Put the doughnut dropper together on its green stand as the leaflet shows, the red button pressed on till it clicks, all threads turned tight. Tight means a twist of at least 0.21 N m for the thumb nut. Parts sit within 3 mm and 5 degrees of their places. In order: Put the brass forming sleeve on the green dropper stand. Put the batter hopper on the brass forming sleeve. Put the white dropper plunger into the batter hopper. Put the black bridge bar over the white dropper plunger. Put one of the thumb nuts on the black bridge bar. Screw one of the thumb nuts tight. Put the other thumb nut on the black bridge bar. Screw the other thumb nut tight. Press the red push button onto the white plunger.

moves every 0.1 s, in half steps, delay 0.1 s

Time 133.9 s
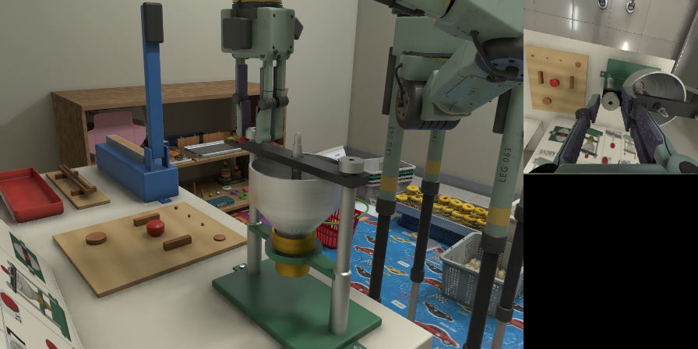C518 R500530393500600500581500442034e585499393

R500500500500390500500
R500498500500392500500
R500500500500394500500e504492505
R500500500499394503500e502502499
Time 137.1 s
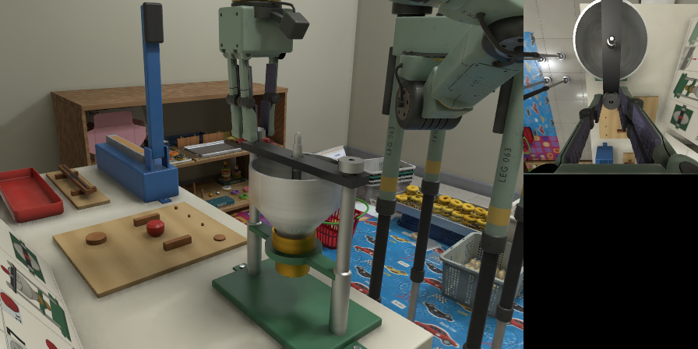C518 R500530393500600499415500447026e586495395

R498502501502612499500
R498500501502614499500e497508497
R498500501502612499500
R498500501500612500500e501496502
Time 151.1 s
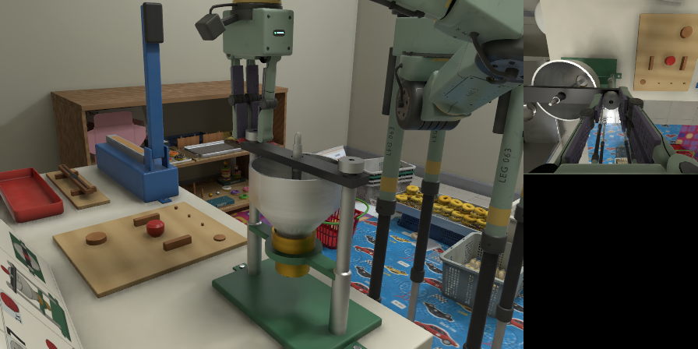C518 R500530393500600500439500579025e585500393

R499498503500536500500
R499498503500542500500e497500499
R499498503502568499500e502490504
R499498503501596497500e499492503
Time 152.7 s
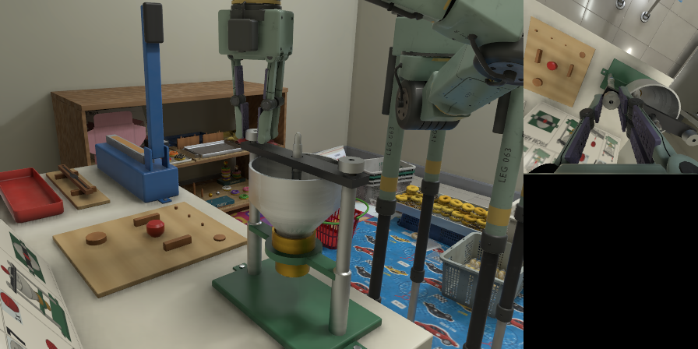C518 R499530393500600500586500449025e584501392

R503498501499610498500e501494502
R503498501499606498500
R500498500499564498500
R500498500500524500500
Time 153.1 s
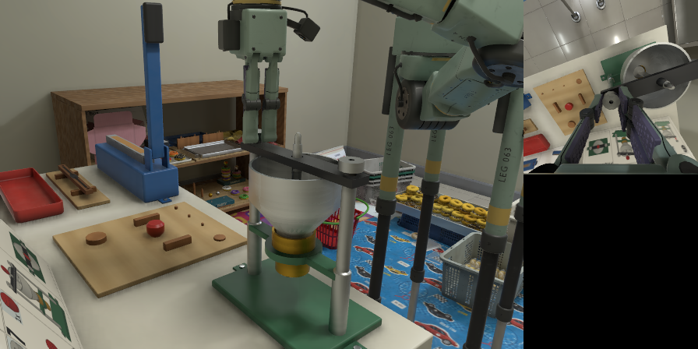C518 R500530394500600500526500404025e584502392

R500498500500504500500
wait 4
R502496499
hold
hold
R500496500500456500510
R500496500500410500509
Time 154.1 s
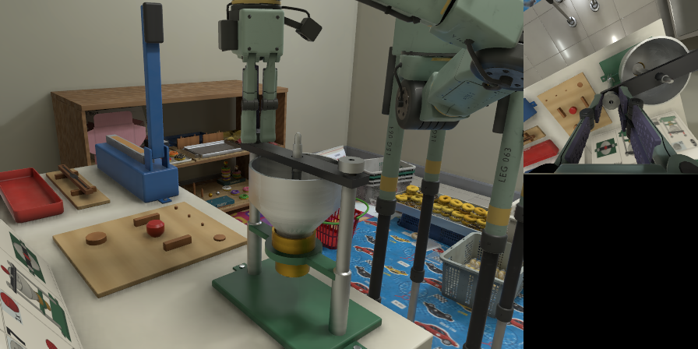C518 R500530394500600500522500402025e584503392

R502496499500390500500e514462516
R500500500500392500500
R500500500500392500500
R500500500500390500500
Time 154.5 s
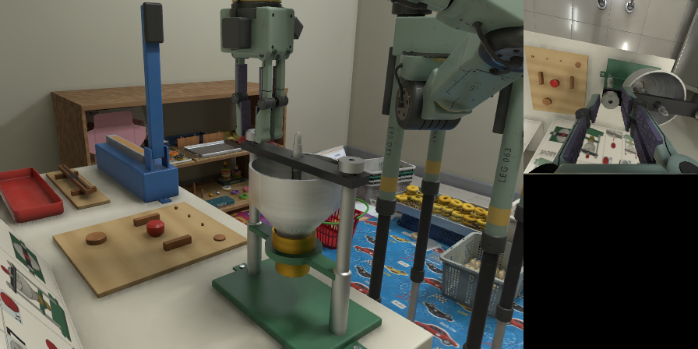C518 R500530393500600500581500441034e586496394

R500500500500392500500e507480510
R500500500500390500500e504490505
R500500500500392500500e500508496
R500500500498390501500
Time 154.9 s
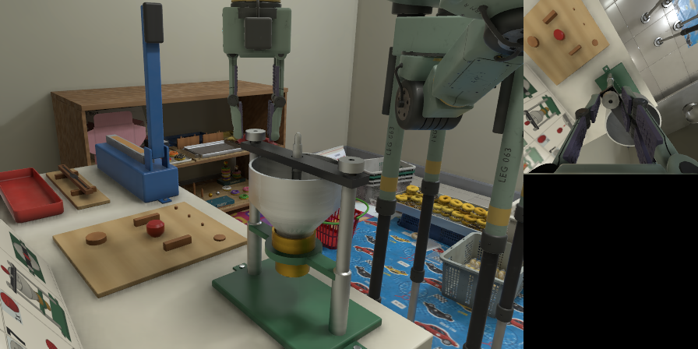C518 R500530393500600500598500517034e587492397

R500502500498390501500e503498501
R501500502500390500500e503498501
R500500500501390502500e499504498
R500500500500390500500e500500500
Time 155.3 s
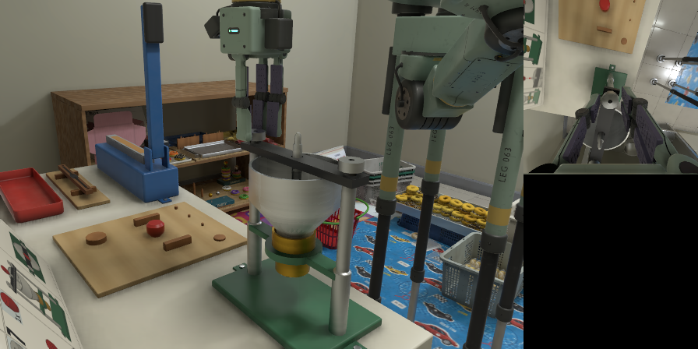C518 R500530394500600500556500583034e587492396

R500500500500390500500e498510495
R500500500500390500500
R500500500500392500500e501498502
R500498500498390501500e501498502
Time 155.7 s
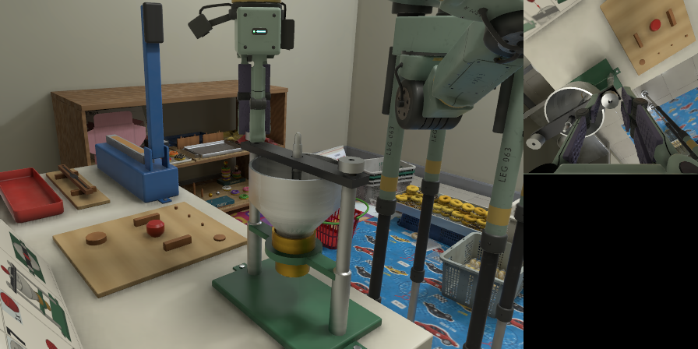C518 R500530393500600500480500598034e587492396

R500500500500390500500e498510495
R500500500500390500500
R500500500500394500500e501496502
R500500500500390500500e500500500
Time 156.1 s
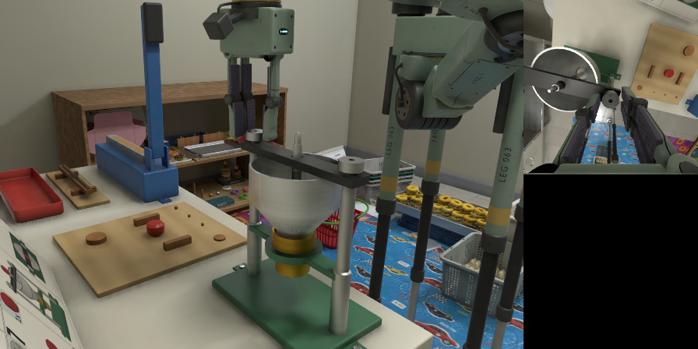C518 R500530393500600500415500553034e587492396

R500502500500390500500e498510495
R500500500500390500500e500500500
R500500500500392500500e501498502
R500498500498392501500e502496504
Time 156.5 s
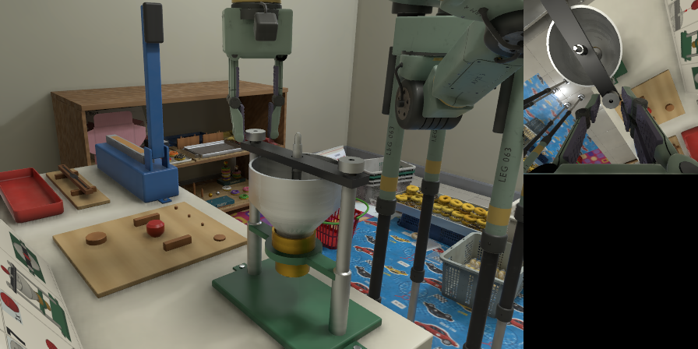C518 R500530394500600500403500475034e587492396

R500500500500392500500
R500500500500400500500
R500500500500436500500
R500500500500476500500
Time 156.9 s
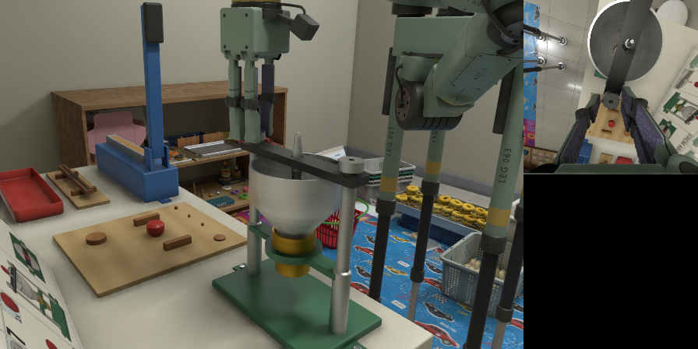C518 R500530393500600500449500414034e588488398

hold
hold
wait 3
R501502502
hold
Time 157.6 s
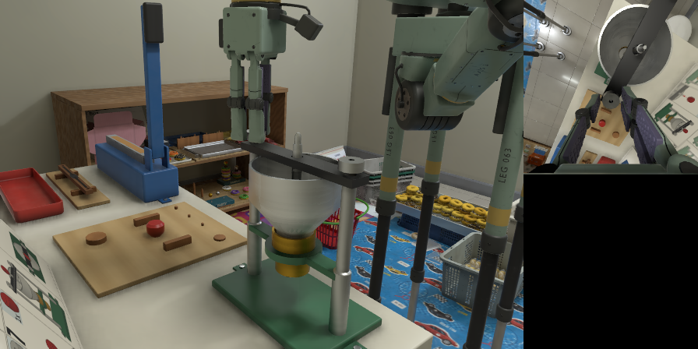C518 R500530393500600500458500409034e588487399

hold
hold
R499500498500528500478
R500500500500558500500
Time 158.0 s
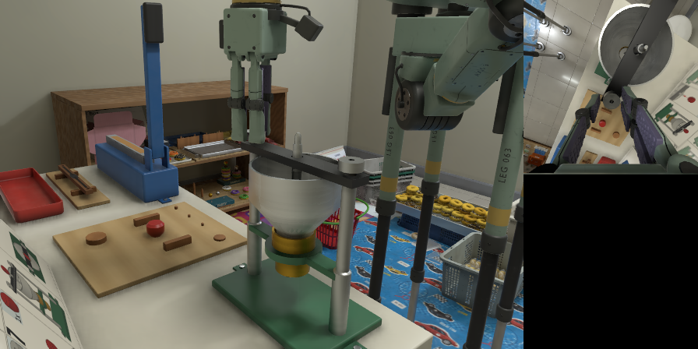C518 R500530394500600500456500410034e588487399

R500500500500584500500
R500500500500602500500e490538478
R499500503500612500500
R499500503500614500500
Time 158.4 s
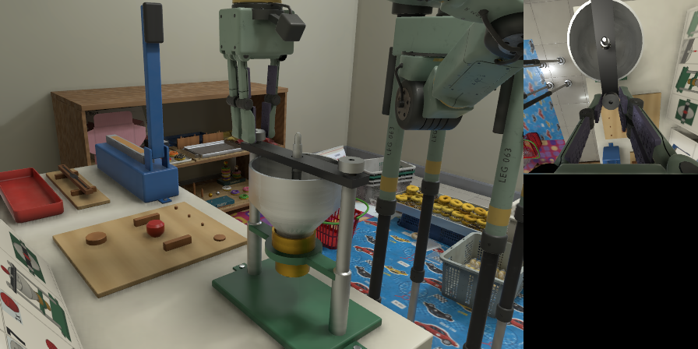C518 R500530393500600500410500456026e587493396

R499500503502610499500
R500500504502612499500
R500500504502614499500e490518493
R502500504502612499500e495506498
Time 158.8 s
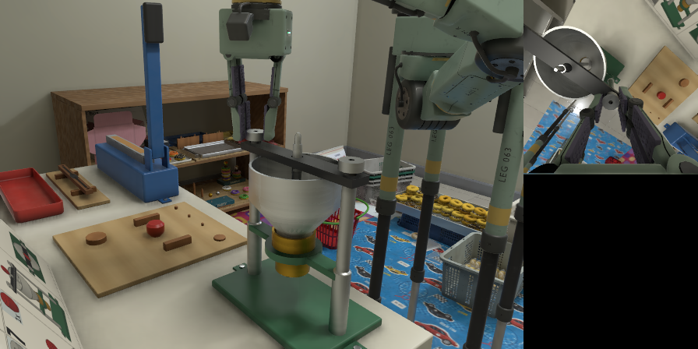C518 R500530393500600500406500535025e585500393

R502500504499612498500e499506498
R502500504499610498500e498498501
R502500504501612497500e496496502
R502500504501612497500e502492504
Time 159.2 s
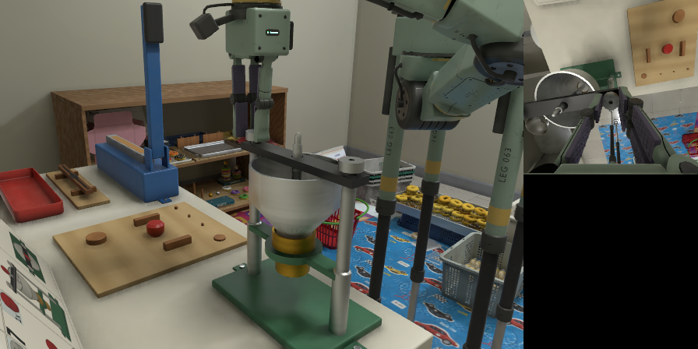C518 R499530393499600500462500592025e584501392

R502500504501612497500
R503500501499610498500e501496502
R503498501499612498500
R503498501499612498500e501496502
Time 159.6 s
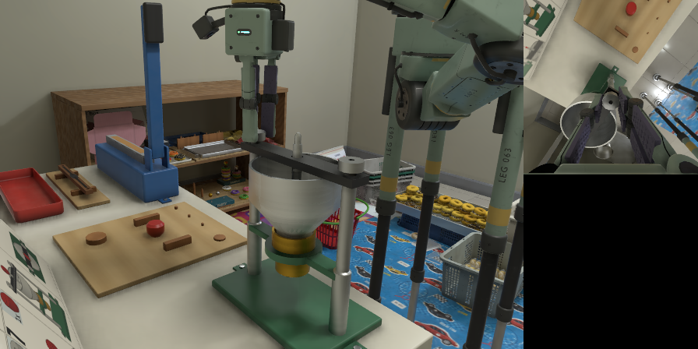C518 R499530393499600500542500591025e584501392

R503498501499610498500e501494502
R503498501499612498500e497502499
R502498499499612498500e498496501
R500498500501608497500
